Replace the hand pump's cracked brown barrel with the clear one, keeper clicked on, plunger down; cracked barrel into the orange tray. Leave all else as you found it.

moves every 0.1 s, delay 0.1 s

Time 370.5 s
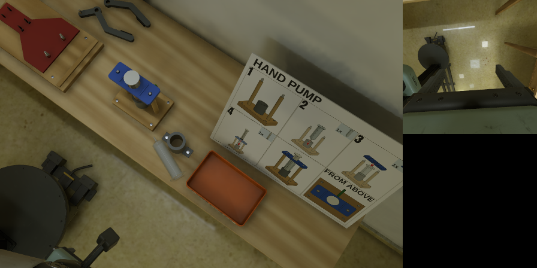C576 R450691230500600500581500441110e363629257

hold
R500501504
R501502511500500500494
R502503525
R504504539500500500491
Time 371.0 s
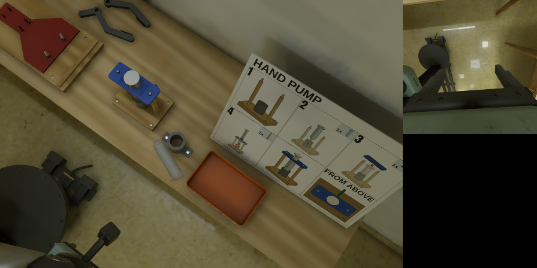C576 R450692234500600500581500441104e363629257

R504506550
R505507555500500500496
R505507557
R504506558500500500496
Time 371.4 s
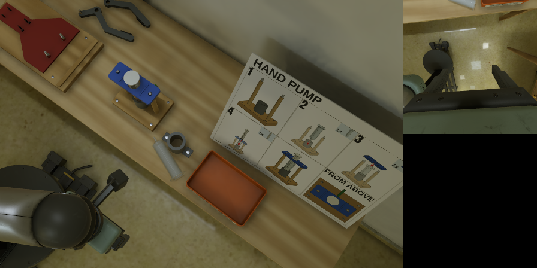C576 R452694256500600500581500441095e362628264

R503505559
R504505558500499500497
R504505558
R504505559501499500492
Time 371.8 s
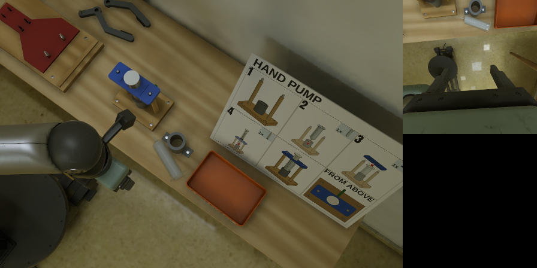C576 R454697282500600499581500442088e364628272

R503504558
R503504557
R504504558500499500500
R504506558
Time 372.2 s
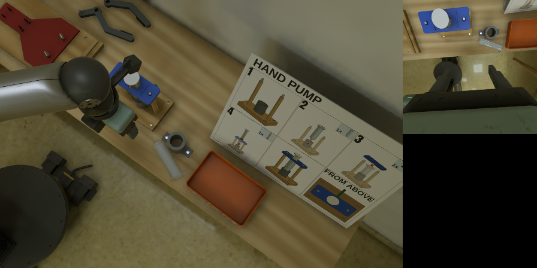C576 R455698304500600500582500442080e368631280

R506510555
R508514549
R507514537
R505510524
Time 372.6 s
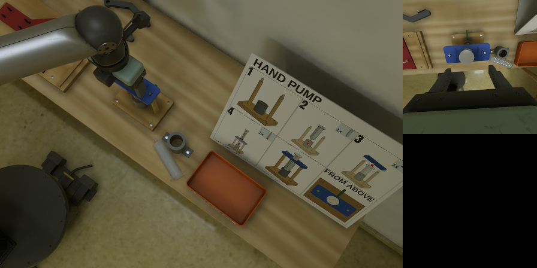C576 R458703331500600500582500443080e375638291

R503505512
hold
hold
R500501499500500500480
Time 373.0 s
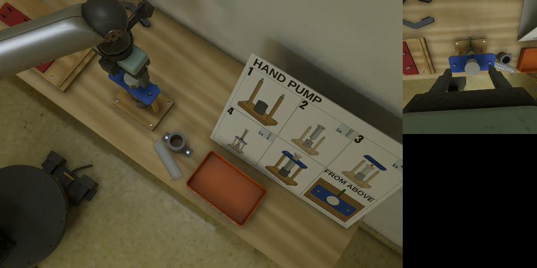C576 R459705335500600500582500443080e378642294

R502502498
R503505497500501500477
R503511498
R501517499
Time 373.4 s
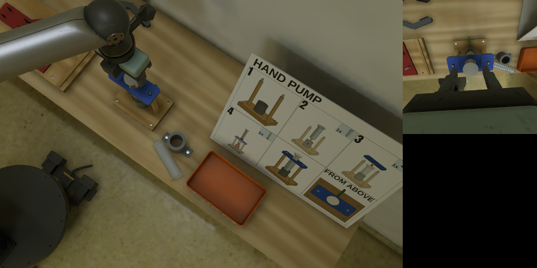C576 R459706335500600500582500443054e379642294

R500518500
R500515500
R500509500
hold
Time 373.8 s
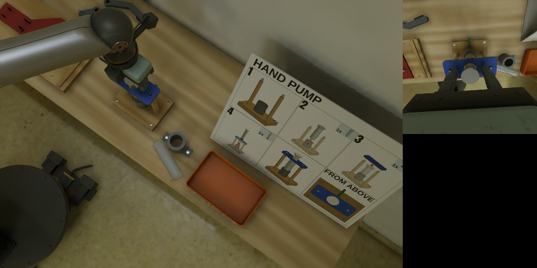C576 R459714335500600500582500442054e379643294

hold
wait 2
R499499500500500499460
R499499499500500499460
R500500499500500500460
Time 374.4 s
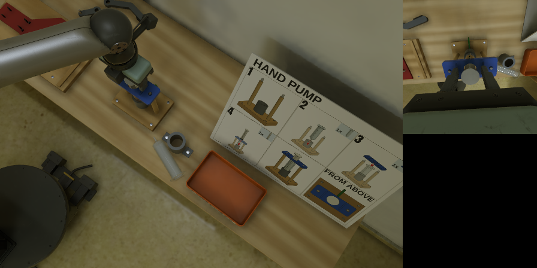C576 R459714334500600500582500442049e379642294

R501501500500501501490
R500499500500500500490
R499493500500500500490
R500483500
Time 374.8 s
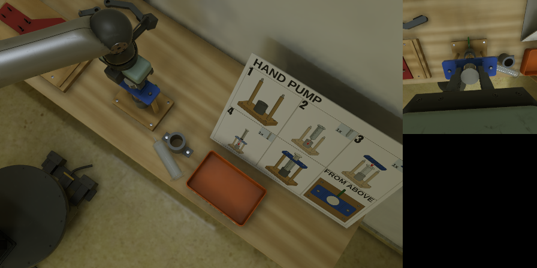C576 R459714334500600500582500442034e379642294

R501469500
R500459500
R499459500
R500464500
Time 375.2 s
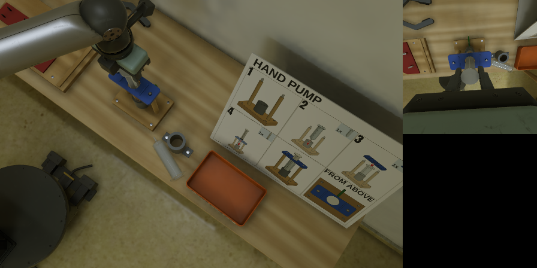C576 R459699334500600500581500442034e378642294

R500468501
R500471500
R501474497
R502477490
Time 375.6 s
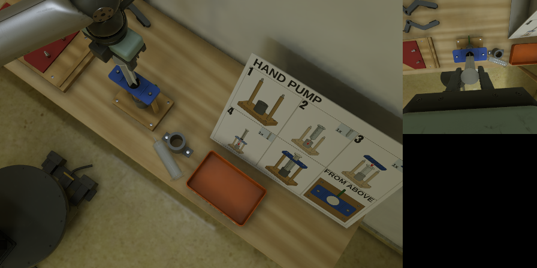C576 R459685334500600500581500442034e379643295

R504484475
R506493461
R510510454
R515527455
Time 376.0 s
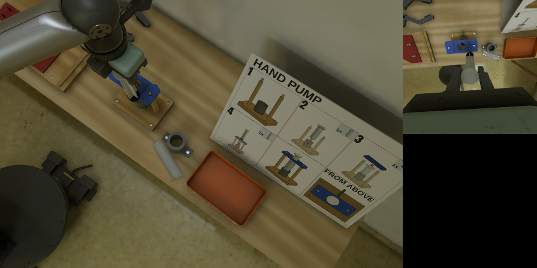C576 R462680321500600500581500442034e379642291

R525537465
R534540476
R539539485
R536536489
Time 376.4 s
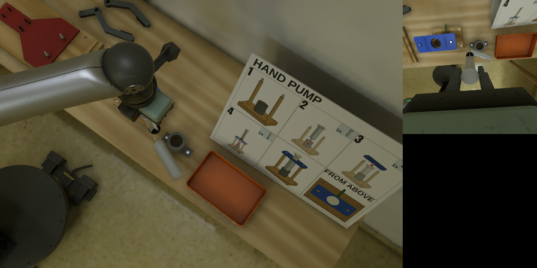C576 R474696308499600500581500442034e385645285

R524533494
R513530497
R505528499
R501530500
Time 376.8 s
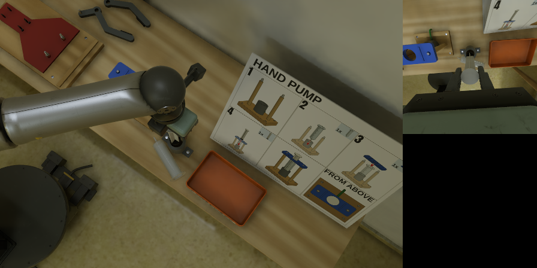C576 R483710305500600500581500442034e395657285

R499530501e500498495
R500527500e501500495
R500520499e501501498
R500513501
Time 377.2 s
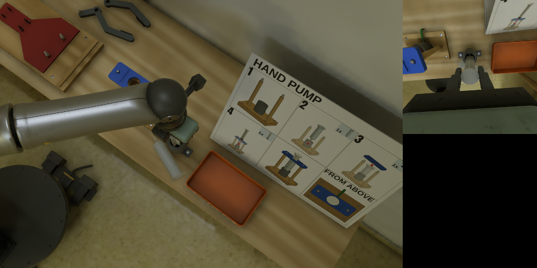C576 R483723305500600500581500442034e396657283

R500506500
hold
hold
hold
R500501500500500500516
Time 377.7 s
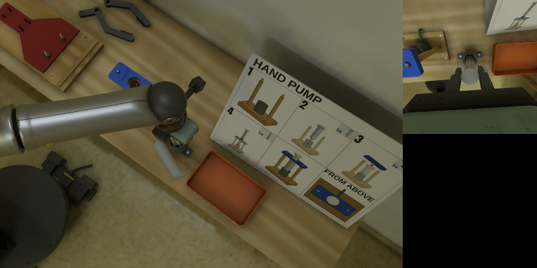C576 R483725305500600500581500442034e396657283

R500499500
R500492500
R500483501500498500500
R500477502500490500500
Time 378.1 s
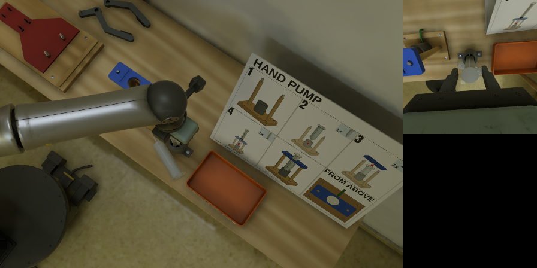C576 R483723305500600500582500442050e395657283

R499476504500481500510
R495481510500472500500
R489488517499464500500
R480493526500461500500
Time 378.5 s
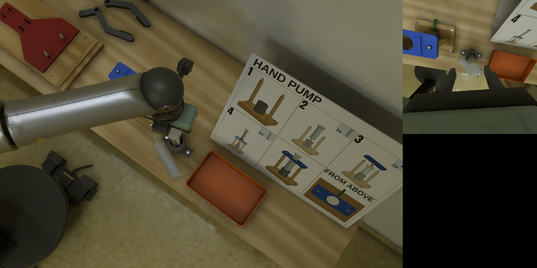C576 R482714307500600500594500466060e395656284

R473494533500461500500
R471496534500461500500
R473499532500461500500
R475500528500461500500
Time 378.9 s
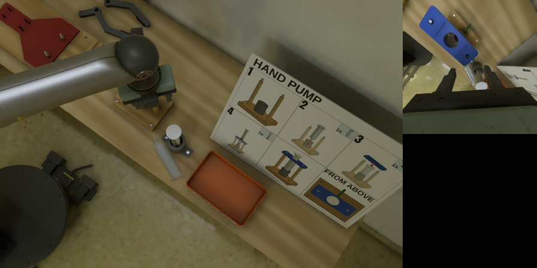C576 R470712322500600500594500533060e388649285

R477502526500462500500
R481507522500467500500
R485512517500475501500
R492515509500486500500
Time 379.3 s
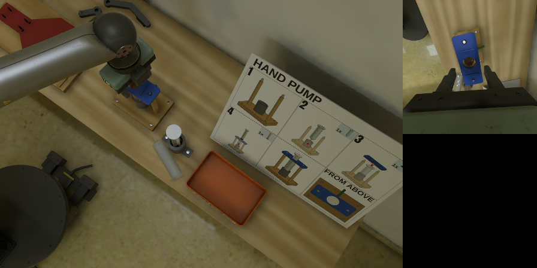C576 R461714333500600500564500577060e384644286

R497515503500495500500
R500510500
hold
hold
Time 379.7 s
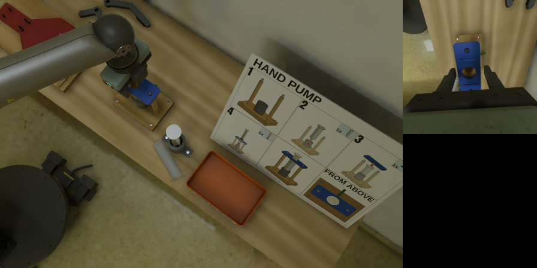C576 R459719334500600500558500582060e384645286

hold
hold
R499500499500501500460
R499500499500501500460
R500499500501500500460
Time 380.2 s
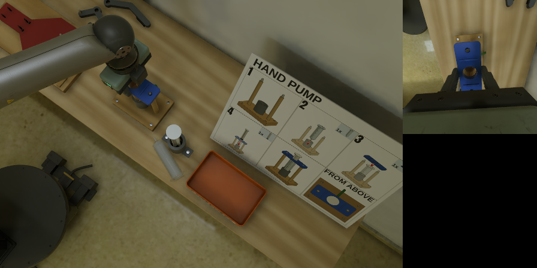C576 R459719334500600500558500581047e384645286

R500499500501500500490
R500499500500500499490
R500498500500500500490
R500496500
R500493500
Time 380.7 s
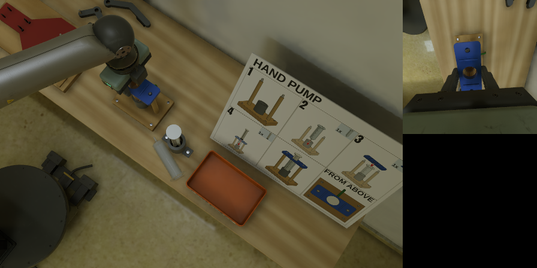C576 R459719334500600500558500581047e384645286

R500489500
R500486500500500500500
R499481499
R494485493
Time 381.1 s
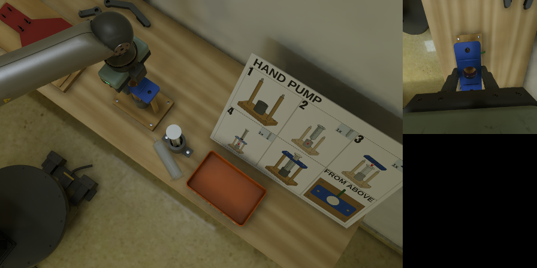C576 R459715334500600500558500581047e383644286

R489496484
R482508474
R477521468
R477533468
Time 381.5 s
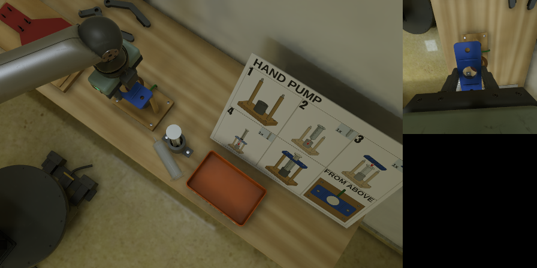C576 R454712327500600500558500581047e378638282

R480542473
R486549481
R492553488
R496552494
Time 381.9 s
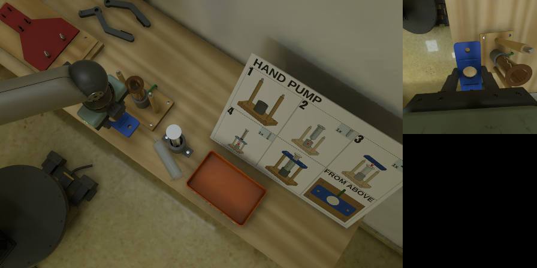C576 R446730316500600500558500581047e374634276

R498546497
R500536499
R500527500
R500517500
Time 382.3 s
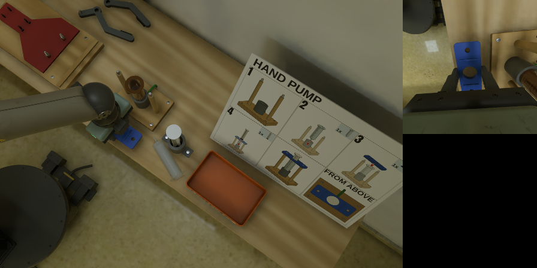C576 R445751314500600500558500581047e381640277

R500510500
R500505500
hold
hold
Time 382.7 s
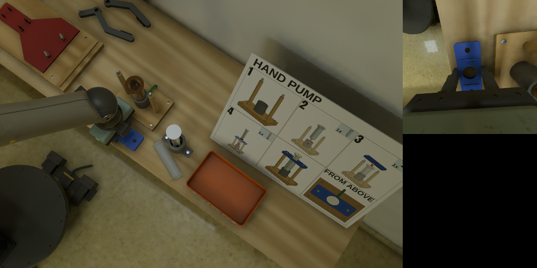C576 R445756314500600500558500581047e383642278

R500500500500499500512
hold
hold
hold
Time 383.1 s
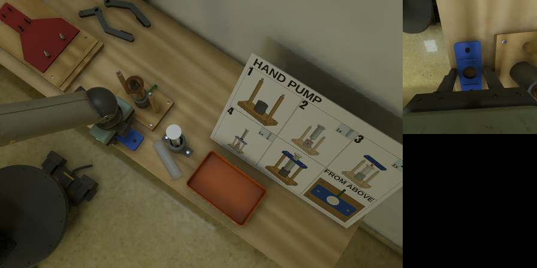C576 R445756314500600500558500582059e383642277

R500496500
R500488500
R501481501502506499497
R504478504506515496500
R506479507511524495495
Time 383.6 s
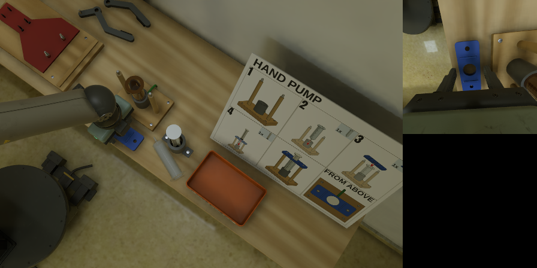C576 R445751314501600501561499580057e381640277

R507482509515531495500
R508484510518534495497
R509484512519534496500
R510485513520533499495
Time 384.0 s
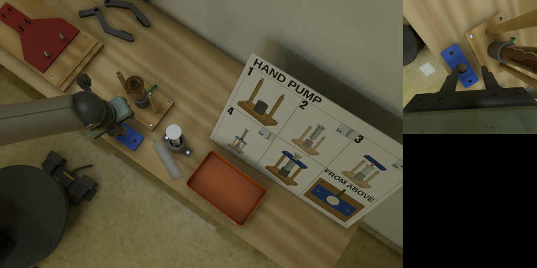C576 R448743318513597519588479544049e374634274

R510486514522532501500
R509483513523532502500
R509480512524531504500
R508476512525528505500
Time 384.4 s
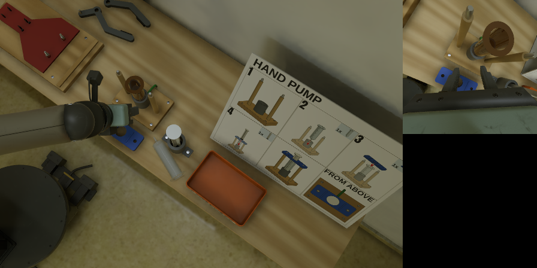C576 R452736324528588539596475488044e370632269

R507471511525525506500
R508477513521520505500
R511496517514512504500
R513510519507505502500
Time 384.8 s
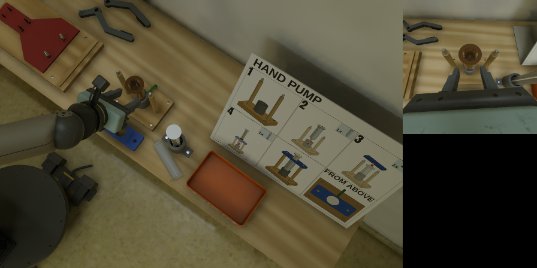C576 R455726328539575554586493449044e367631260

R511513516
R506510509
R502505503500500500500
hold
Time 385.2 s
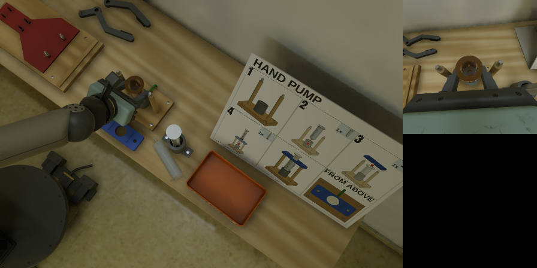C576 R460730336541571558582500442044e375636260

hold
hold
R500499499
R499498498
hold
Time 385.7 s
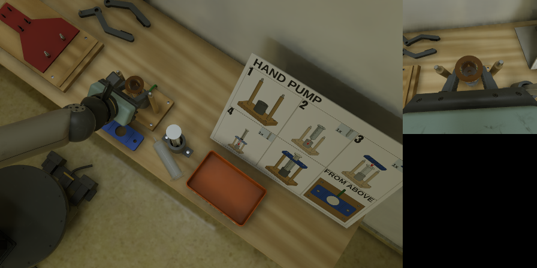C576 R460730336541571558582500442044e375636260

R500499499500500500460
R500500500500500500460
R500500500500500500469
hold
R500499500
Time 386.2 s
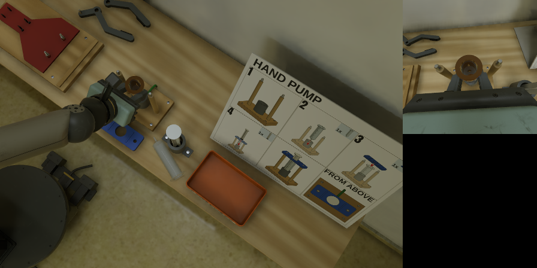C576 R460729335541571558581500442030e375635260

R500492500
R500484500
R499475500
R499468499499499500500
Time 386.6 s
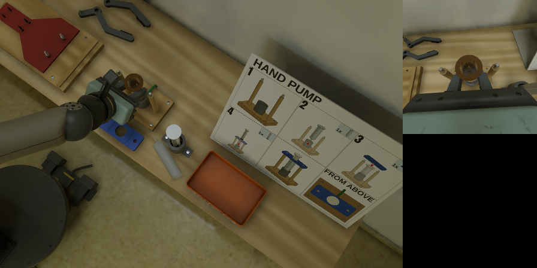C576 R460724335541571558581500442030e372634261

R497467492497495496500
R494472484493489491500
R496482470488483486500
R501494461483479482500
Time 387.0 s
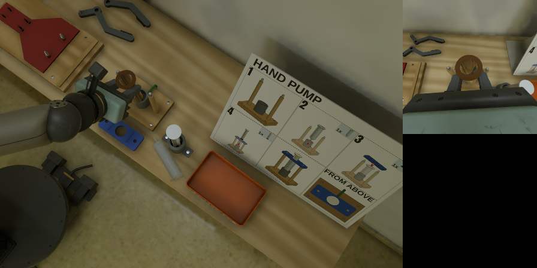C576 R459712331541571557586491449030e363628263

R511509454478478481500
R519520452475480482500
R524526450473480482500
R525526450472480483500
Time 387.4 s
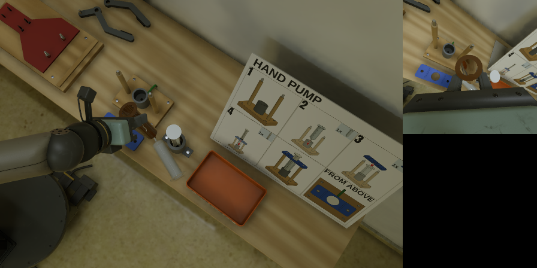C576 R464716309545577545588452493030e362628257

R528524455472480485500
R532522461471480486500
R536521467469480487500
R539519473468480488500
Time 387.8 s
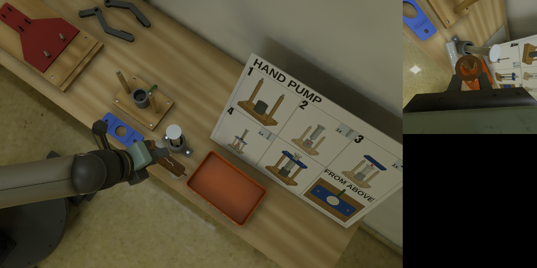C576 R477727290552581526569442543030e370633255

R543518480468481490500
R546516484467482492500
R547515488466482493500
R546515489467482495500
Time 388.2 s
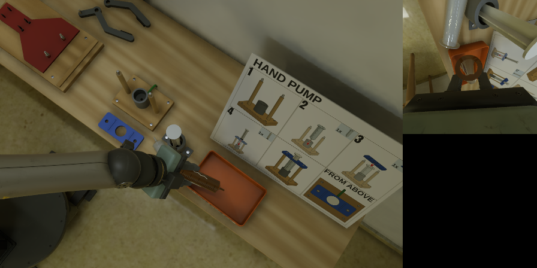C576 R494734282558581506547462580030e382641265

R539518492473486496500
R529521495480490497500
R515524498489495498500
R505526500496499499500
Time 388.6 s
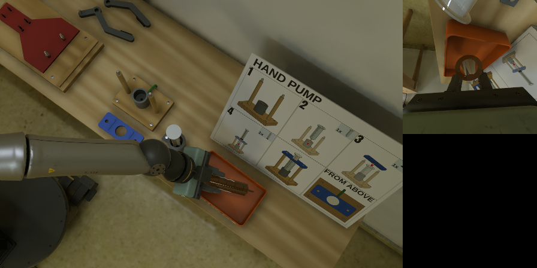C576 R511744277563576485524499597030e394655277

R501520501
R500513501500500500500
hold
hold
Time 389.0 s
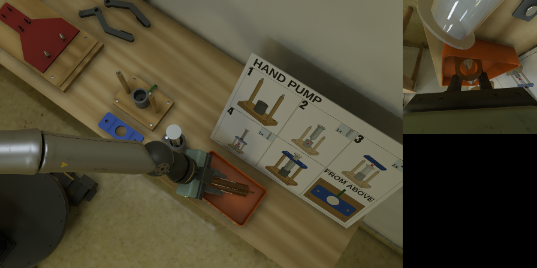C576 R512751277564575484524500597030e398660281

hold
R500500500500500500511
hold
hold
hold
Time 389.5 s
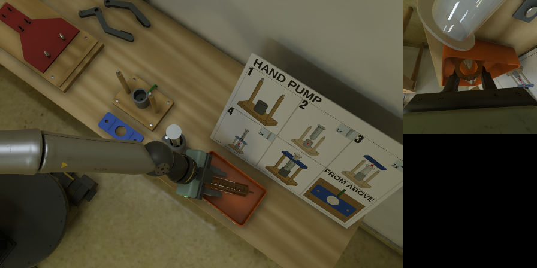C576 R512751278564575484524500597041e398660281

R500496500
R500489500
R499479500502502500500
R497469500506505500500
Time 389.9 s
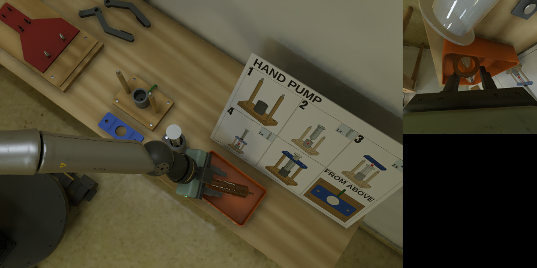C576 R512749278564575484524500597041e397659280

R494471500513511501505
R490483500520519503500
R488494501525524504500
R487497502526526505500
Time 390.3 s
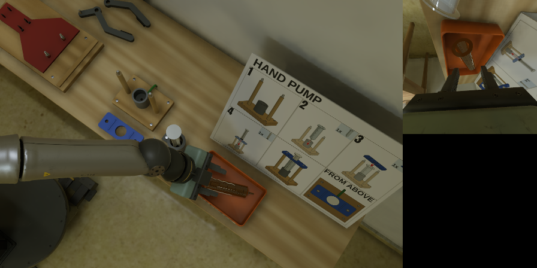C576 R509739277560579488541483590046e393653275

R486498501525527506500
R486497501524527506500
R487497501523528507500
R488498500523529508500
